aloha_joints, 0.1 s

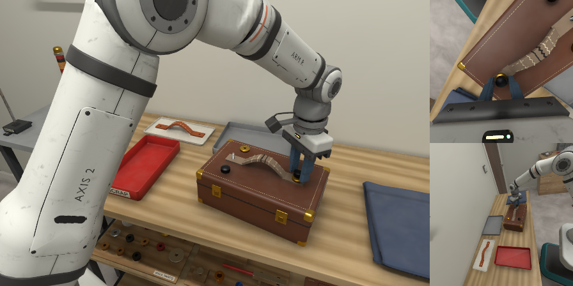R joints 18 27 96 -1 58 -164, 577 -174 939, -1 0 -100, 56 83 -1, 32. Torso joints 423. Camera 58 -292 1355, 68 48 -56, 56 -83 -1
[0.322, 0.477, 1.667, -0.009, 1.010, -2.865, 0.29, 0.423]

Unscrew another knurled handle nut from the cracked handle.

[0.324, 0.478, 1.665, -0.002, 1.012, -2.427, 0.29, 0.423]
